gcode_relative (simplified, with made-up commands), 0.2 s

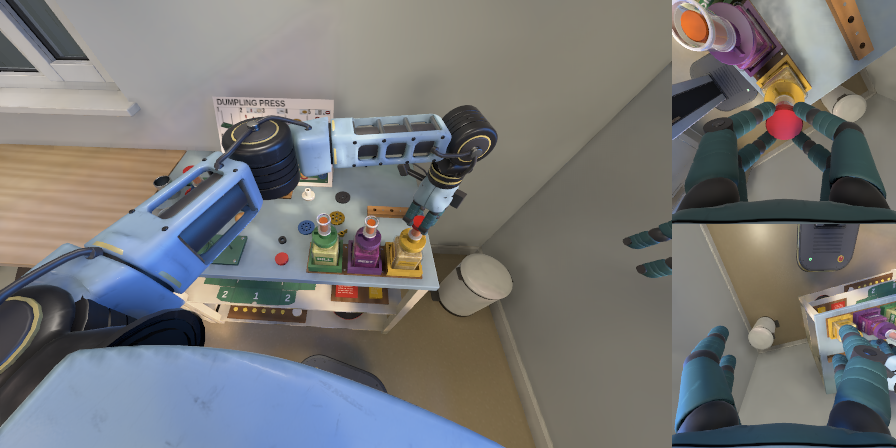R 343 -336 413, 0 0 -100, 0 100 0, 112, tips 19 -66 131, 19 66 131, -19 66 131, -19 -66 131. L 480 -72 212, 0 0 -100, 90 -43 0, 17, tips 19 17 130, 19 -16 130, -19 -16 130, -19 17 130. Base. Head 18 54. Camera 123 20 632, 56 18 -81, 31 -95 0

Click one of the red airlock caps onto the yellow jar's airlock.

T2 G91 G1 X0.0 Y0.0 Z0.0 A0.0 B0.0 C0.0 S2.3
T2 M100 (thumb) 0.2 -2.3 -1.0
T2 M100 (index) 0.0 2.3 -1.8
T2 M100 (middle) 0.0 3.0 -1.5
T2 M100 (ring) 0.0 -2.9 -1.5
